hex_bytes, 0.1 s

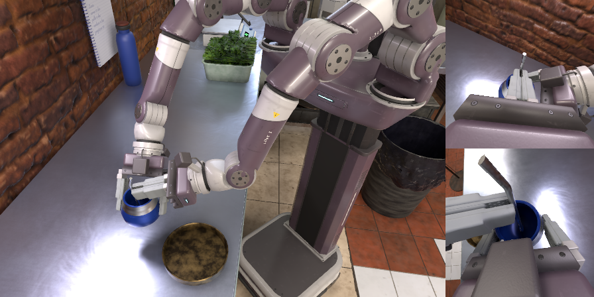R -183 552 458, -8 74 -67, -99 0 12, 91. L -174 482 444, -96 27 -3, -7 -15 99, 4. Camera 667, 1 63 78, 100 -1 0

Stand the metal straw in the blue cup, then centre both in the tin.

800800800800800800310800800800800800800A82
